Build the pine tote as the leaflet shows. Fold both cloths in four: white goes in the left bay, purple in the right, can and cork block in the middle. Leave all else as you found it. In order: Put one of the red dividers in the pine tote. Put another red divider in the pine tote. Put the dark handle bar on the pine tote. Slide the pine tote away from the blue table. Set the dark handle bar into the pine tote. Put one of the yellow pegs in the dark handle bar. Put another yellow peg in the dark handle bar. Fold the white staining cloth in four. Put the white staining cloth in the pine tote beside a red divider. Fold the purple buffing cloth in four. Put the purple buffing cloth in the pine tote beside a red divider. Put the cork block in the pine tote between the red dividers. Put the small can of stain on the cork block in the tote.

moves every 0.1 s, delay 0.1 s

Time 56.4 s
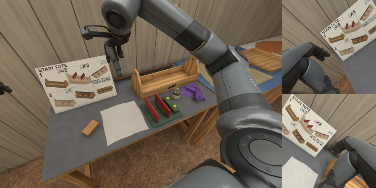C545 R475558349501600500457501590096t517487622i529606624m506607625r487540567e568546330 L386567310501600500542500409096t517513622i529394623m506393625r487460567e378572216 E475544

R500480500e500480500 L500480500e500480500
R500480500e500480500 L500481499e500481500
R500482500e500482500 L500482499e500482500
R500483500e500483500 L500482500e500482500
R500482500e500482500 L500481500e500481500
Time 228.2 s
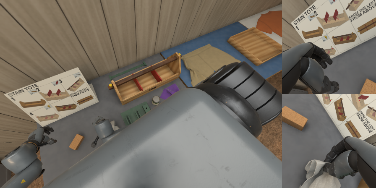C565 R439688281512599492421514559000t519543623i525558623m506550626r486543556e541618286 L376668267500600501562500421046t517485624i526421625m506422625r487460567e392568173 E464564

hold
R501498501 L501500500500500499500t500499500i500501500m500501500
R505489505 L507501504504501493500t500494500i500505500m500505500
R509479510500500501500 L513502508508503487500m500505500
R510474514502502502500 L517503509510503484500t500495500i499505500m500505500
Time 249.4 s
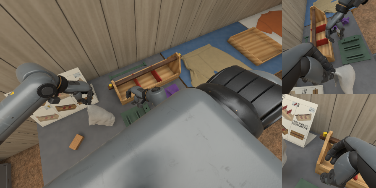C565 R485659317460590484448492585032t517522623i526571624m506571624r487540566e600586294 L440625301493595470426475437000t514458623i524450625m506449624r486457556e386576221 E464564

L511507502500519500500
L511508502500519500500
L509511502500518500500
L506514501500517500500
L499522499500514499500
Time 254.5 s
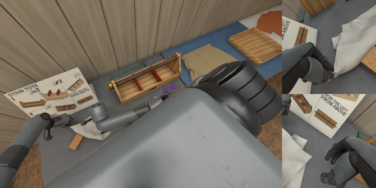C565 R432684296506597475458526587032t517522623i526571624m506571624r487540566e530614295 L378700288489598486441483421000t515458623i524450625m506451624r486457556e397595214 E464564

R464523485498501491500e439486486
R476528490499501494500e453484494
R490530498e471487499
R499520503e488493500
R502507502e498498501
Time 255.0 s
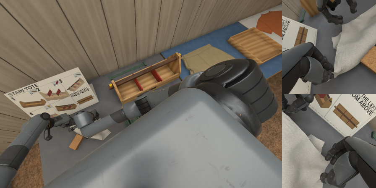C565 R422697292516595473461531587032t517522623i526571624m506571624r487540566e509608291 L379700288490599486441483421000t515458623i524450625m506451624r486457556e398595214 E464564

hold
hold
hold
hold
R500509499500500501500e496498499
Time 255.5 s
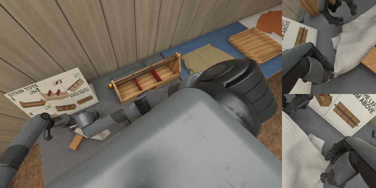C565 R422697292515595473461531587032t517522623i526571624m506571624r487540566e509608291 L378700288490599486441483421000t515458623i524450625m506451624r486457556e397595214 E464564

R500516497e493496497
R500515497499500501500e492497498
R500511499e494497499
R499508504501500501500e494496499
R498505506501499501500e494496500
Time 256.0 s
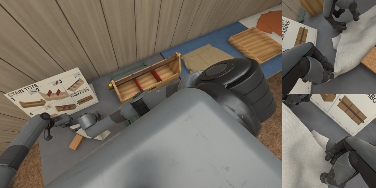C565 R422704291514595473461531587031t517522623i526570624m506571624r487540566e504606290 L378700288490599486441483421000t515458623i524450625m506451624r486457556e397595214 E464564

R496503510502498501500e494495504 L501499501
R495502514503497501500i500503501e493493506 L502499501
R495502516503497502500i500505502e493493506 L501499501
R495502516503497502500e493492506 L501499501
R495502516503496502500i501507502m500501501e493493505
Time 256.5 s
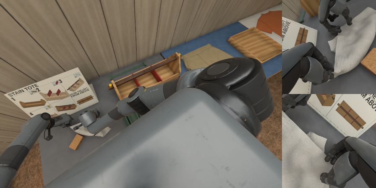C565 R419705298512597478455525586029t517522623i525566624m506571624r487540566e501603293 L379699289489599486441483421000t515458623i524450625m506451624r486457556e397594214 E464564

R494502516504496502500i501508502e493494503 L502500501
R494503515504496502500i501509501e492495501 L502500501
R495503514504496502500i501509501e493495499 L502499501
R497502510i501510501e496497498 L501499501
Ri501509501e498500498
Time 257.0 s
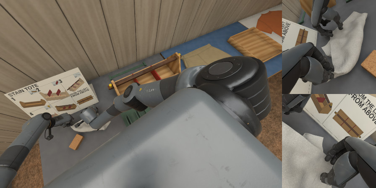C565 R416705305509598485449517584031t517522623i526570624m506571625r487540566e497600295 L380699289489599486441483421000t515458623i524450625m506451624r486457556e397594213 E464564

Ri501509502 L500500501
hold
L500500501
R502503501500500499500
hold
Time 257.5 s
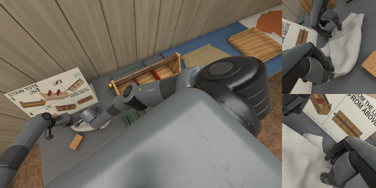C565 R415705305509599486449517584032t517522623i526571625m506571625r487540566e497600295 L380698289489599486441483421000t515458623i524450625m506451624r486457556e397594213 E464564

hold
Ri501507500
L499501502
hold
hold
hold
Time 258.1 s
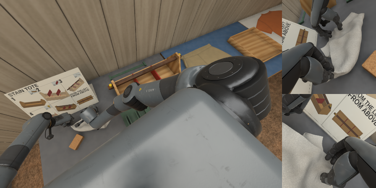C565 R416705305509599486448517584033t517522623i526572624m506571625r487540566e497600295 L380699290489599486441483421000t515458623i524450625m506451624r486457556e397594214 E464564

R504490500
R508478500500501500500i501506501
R518471502502503503500i500498500
R531469502504506506500i499494500e536492547
R541469503505507509500e543493543 L501499499500500500500
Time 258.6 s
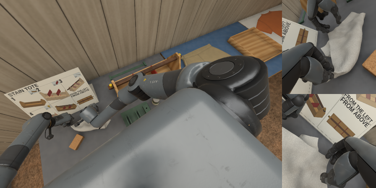C565 R422696305506599488451514586035t517522623i526576625m506571625r487540566e509597312 L380699289490599486441483421000t515458623i524450625m506451624r486457556e398594213 E464564

R547470503506507511500e549494536 L502497499
R548471504504506512500e552493531 L506485501503500506500
R547472506501504512500e553489527 L513469503506499512500
R548473509500501512500e556484525 L519460503508499515500
R549472510498499512500e559478521 L522458504509499515500
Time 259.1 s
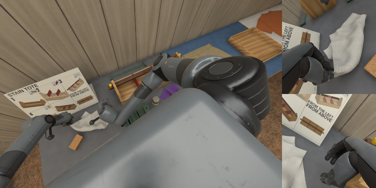C565 R445680308485599494459499591033t517522623i526572625m506571625r487540566e537591329 L383690290478597491444480420000t515458623i524450625m506451624r486457556e394590201 E464564

R549472510497498512500e561474517 L522458506509499515500
R548472511497498512500e561470511 L520460507509498516500
R548473512497498513500e561466505 L518462507509498516500
R547473512497497513500e559462499 L517463507509499516500
R532482506498498508500 L517465506509499517500
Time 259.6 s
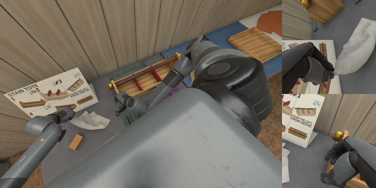C565 R470666314463592489457493590033t517522623i526572625m506571625r487540566e568575333 L393668294452587506451479415000t515458623i524450625m506451624r486457556e398592187 E464564

R513492502 L517465506509498517500
R501498500500500501500 L516466507509498516500
L515467507509499516500
L515468506508499516500m500515490
L514468505508498516500
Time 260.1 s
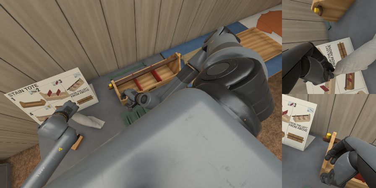C565 R476662316459590488456492589033t517522623i526572625m506571625r487540566e572572333 L402648298428568518459480411000t515457623i524450625m506451623r486457556e407599183 E464564

L512468504509498517500
L511470502508499517500
L508471501508499516500
L505471500509499516500e504503501
L505472500509499516500e502502502
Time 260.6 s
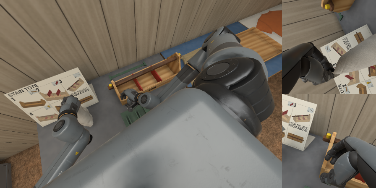C565 R476662316459590488456492589033t517522623i526572625m506571625r487540566e572572333 L407631299412540524467483407000t515457623i524450625m506451623r486457556e412603183 E464564

L504473500508499516500e502502503
L503482500505499511500e501502502
hold
L500499500
hold
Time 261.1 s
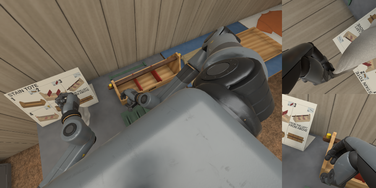C565 R476662316459590488456492589033t517522623i526572625m506571625r487540566e572572333 L408621299406521526471486405000t515457623i524450625m506451623r486457556e412603183 E464564

hold
hold
hold
R501499499 L500499499
hold
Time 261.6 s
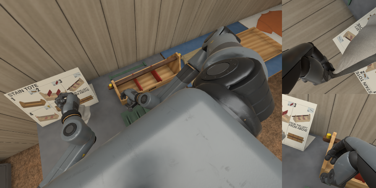C565 R476662316459590488456492589033t517522623i526572625m506571625r487540566e572572333 L408621299406521526471486405000t515457623i524450625m506451623r486457556e412603183 E464564

hold
hold
hold
hold
hold
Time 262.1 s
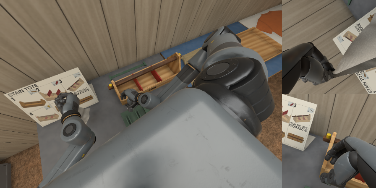C565 R476662315459590488456492589033t517522623i526572625m506571625r487540566e572572333 L408620299406521526471486405000t515457623i524450625m506451623r486457556e412603183 E464564

hold
L500500500
hold
hold
hold
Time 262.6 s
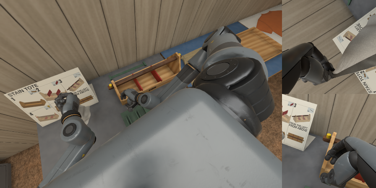C565 R476662315459590488456492589033t517522623i526572625m506571625r487540566e572572333 L408620299406521526471486405000t515457623i524450625m506451623r486457556e412603183 E464564

hold
hold
hold
hold
hold
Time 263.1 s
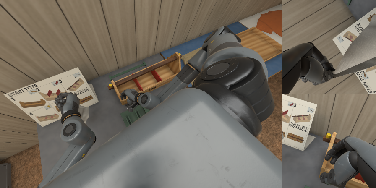C565 R476662315459590488456492589033t517522623i526572625m506571625r487540566e572572333 L408620299406521526471486405000t515457623i524450625m506451623r486457556e412603183 E464564

hold
hold
hold
hold
hold
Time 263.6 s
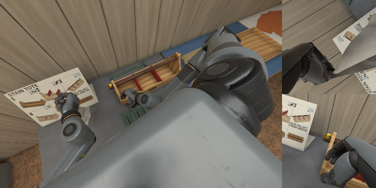C565 R476662315459590488456492589033t517522623i526572625m506571625r487540566e572572333 L408620299406521526471486405000t515457623i524450625m506451623r486457556e412603183 E464564

hold
hold
hold
hold
hold
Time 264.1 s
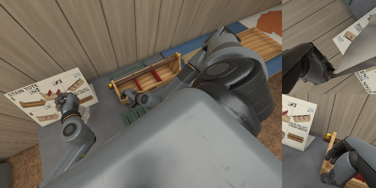C565 R476662315459590488456492589033t517522623i526572625m506571625r487540566e572572333 L408620299406521526471486405000t515457623i524450625m506451623r486457556e412603183 E464564

hold
hold
hold
hold
hold
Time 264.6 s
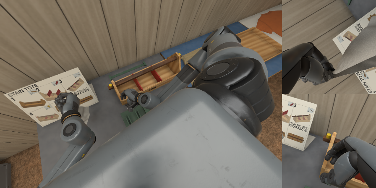C565 R476662315459590488456492589033t517522623i526572625m506571625r487540566e572572333 L408620299406521526471486405000t515457623i524450625m506451623r486457556e412603183 E464564

hold
hold
hold
hold
Re506504495
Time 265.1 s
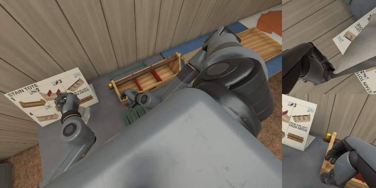C565 R476662315459590488456492589033t517522623i526572625m506571625r487540566e572572333 L408620299406521526471486405000t515457623i524450625m506451623r486457556e412603183 E464564

Re515510487
R501501499e522516480
R501501499500500500500e523518476
Re522518474
R500500500500500500500e520518473
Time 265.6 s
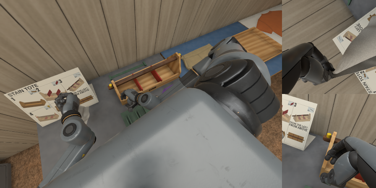C565 R476662315459590488456492589033t517522623i526572625m506571625r487540566e582580322 L408621299406521526471486405000t515457623i524450625m506451623r486457556e412603183 E464564

Re519518471
R500500499500500500500e517518469
Re515519466
R501501499e513520464
R501501499500500500500e510519462
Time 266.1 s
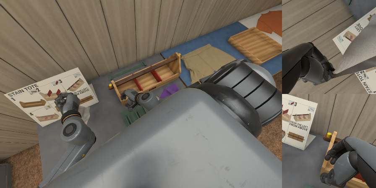C565 R476662315459590487456492589033t517522623i526572625m506571625r487540566e591590305 L408621299406521526471486405000t515457623i524450625m506451623r486457556e412603183 E464564

Re508519460
R500500499e505519458
R499500498500500500500e502518457
Re498517456
R500501499e496513464
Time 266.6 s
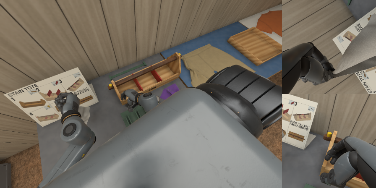C565 R476662315459590487455492589033t517522623i526572625m506571625r487540566e593599283 L408620299406521526471486405000t515457623i524450625m506451623r486457556e412603183 E464564

Re497506481
R500500500
hold
hold
hold
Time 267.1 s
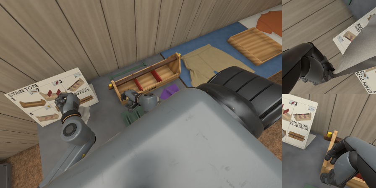C565 R476662315458590488456492589033t517522623i526572625m506571625r487540566e592601278 L408621299406521526471486405000t515457623i524450625m506451623r486457556e412603183 E464564

Rt500502500i500496499m500497499 L502499500501507500500
Rt500503500 L504499500501513500500
Rt501515497i499491498m500492498r500501498 L504499500500516501500
R498500500499500500500t499500500i500501500m500500501r500501500 L504499500500517500500
R488499502495498505500t501510498i500495499m500495499r500500499 L504499500500517500500
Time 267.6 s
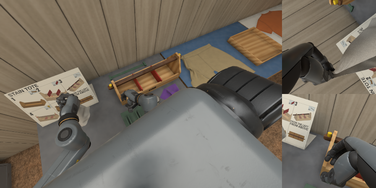C565 R476662315458590488456492589018t517531622i525565624m506566623r487540565e592601279 L410620300412520543454486412000t515458623i524450625m506451623r486457556e406595177 E464564

R477499504491496510500t500494502i500503501m500502501r500500501 L504499501500516500500
R472499505490495513500 L504499502500516500500
R471499504489495514500t499494501r500500501 L504499502500517500500
R471499504489495513500 L504499501500517500500
R470498503490496513500 L503499501500517500500
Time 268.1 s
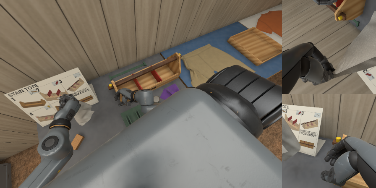C565 R462661316443576470450497586025t517526624i525568625m506568625r487540566e585604288 L413620301429521567430486430000t515458623i524450625m506451623r486457556e399583172 E464564

R470499501490496513500 L505498502501517500500
R470501499490495513500 L504499502501516500500
R472502494491496511500 L501501500500509501500
R475503490493497509500 L499502499499503501500
R476505485494497508500 L501499500500501500500
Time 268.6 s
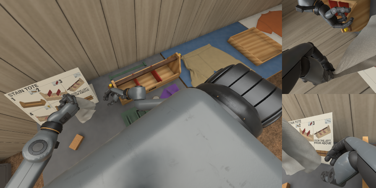C565 R446660315431555453443500582026t517526623i525568625m506568625r487540566e574609294 L414620302447520582416486448000t515458623i524450625m506451623r486457556e408588166 E464564

R478505485495498506500
R487503490497499503500
hold
R500500500
hold
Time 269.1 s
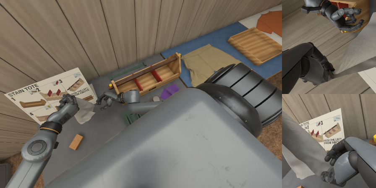C565 R439662310429547448441500581026t517526623i525568625m506568625r487540566e569611293 L415620302447520582415486449000t515458623i524450625m506451623r486457556e408588166 E464564

hold
hold
hold
R492496496496497495500
R484492493491494490500
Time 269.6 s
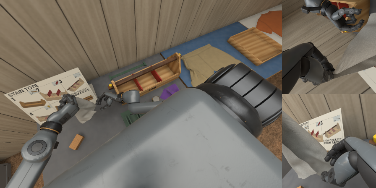C565 R438662310430547447441502580026t517526623i525568625m506568625r487540566e568610297 L415620302447520582415486449000t515458623i524450625m506451623r486457556e408588166 E464564

R481491494489494488500
R482494494490494488500e475475552
R485497492493495490500e476479539
R488501491496497494500e480488522
R490503488498498497500e486499506
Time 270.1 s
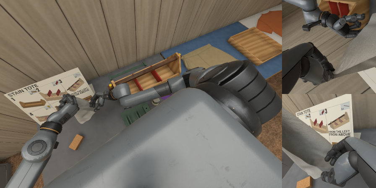C565 R430659304446549432435527571026t516526623i525568625m506568625r487540567e557600318 L415620302447520582415486449000t515458623i524450625m506451623r486457556e408588165 E464564

R492505488499499499500
R493507489
R493507491
R495504495
hold
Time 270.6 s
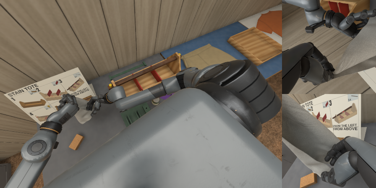C565 R425662299447549431435529570026t516526623i525568625m506568625r487540567e552604315 L415619302447520582415486449000t515458623i524450625m506451623r486457556e407588166 E464564

hold
hold
hold
Rt500505500i500495500m500495500
hold
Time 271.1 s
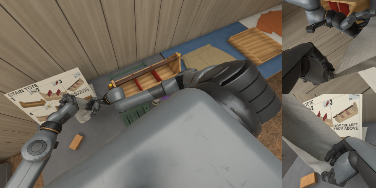C565 R425662299447549431435528570025t516526623i525568625m506568625r487540567e552604315 L414619302447520582415486449000t515458623i524450625m506451623r486457556e407588166 E464564

Rt500505500i500495500m500495500
Rt500504500i500495500m500495500
Rt500504500i500495500m500495500
Rt500504500i499495500m500494500
Rt500504500i499495500m500494500
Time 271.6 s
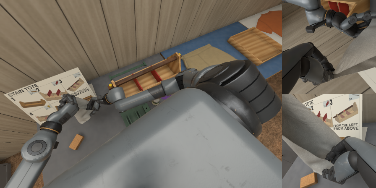C565 R425662299447549431435528570009t517533623i525559625m506559625r487540567e552604315 L415619302447520582415486449000t515458623i524450625m506451623r486457556e407588166 E464564

Rt500504500i499494500m500494500
Rt500504500i499494500m500494500
Rt500504500i499494499m500494499
Rt500505500i499494499m500495500
Rt500506500
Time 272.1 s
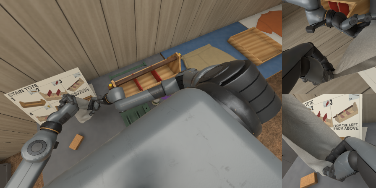C565 R425662299447549431435528570000t517537624i524552625m506551625r487540567e552604315 L415619302447520582415486449000t515458623i524450625m506451623r486457556e407588166 E464564

Rt501509497i500495498m500495497
Rt503525490i499486494m500487492r500500498
Rt505537481i498479491m500481488r500500497
Rt506540478i498477489m500480487r500500497
Rm500483488r500500497
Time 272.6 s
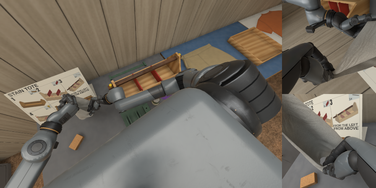C565 R425662299447549431435528570000t516539624i524550625m506546624r487540564e552604315 L414619302447520582415486449000t515458623i524450625m506451623r486457556e407588166 E464564

R499500500m500484489r500500497
Rr500500497
Rr500500497
hold
Rr500501497
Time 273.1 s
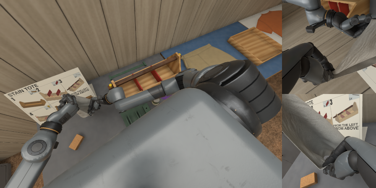C565 R425662299447549431435529570000t516539624i524548624m506545623r487541560e552604315 L415619302447520582415486449000t515458623i524450625m506451623r486457556e408588166 E464564

hold
hold
Rr500501499
hold
Rr500501499
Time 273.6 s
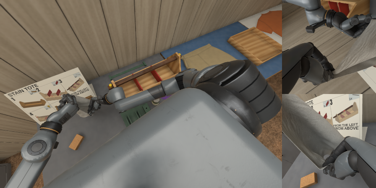C565 R425662299447549431435528570000t516539624i524548624m506545623r487542557e552604315 L415619302447520582415486449000t515458623i524450625m506451623r486457556e407588166 E464564

hold
hold
hold
hold
hold
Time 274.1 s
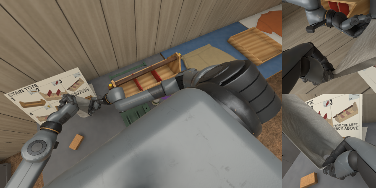C565 R425662299447549431435528570000t516539624i524548624m506545623r486543556e552604315 L415619302447520582415486449000t515458623i524450625m506451623r486457556e407588166 E464564

hold
hold
hold
hold
hold
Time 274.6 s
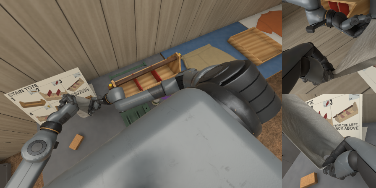C565 R425662299447549431435528570000t516539624i524548624m506545623r486543556e552604315 L415619302447520582415486449000t515458623i524450625m506451623r486457556e407588166 E464564

hold
hold
hold
hold
hold
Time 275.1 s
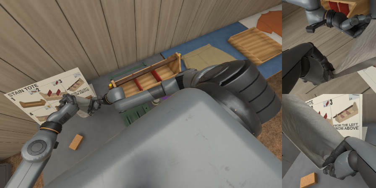C565 R425662299447549431435528570000t516539624i524548624m506545623r486543556e552604315 L415619302447520582415486449000t515458623i524450625m506451623r486457556e407588166 E464564

hold
hold
hold
R502498505503500497500 L497501502499495494500e475479512
R504495510506501495500 L494503503498490488500
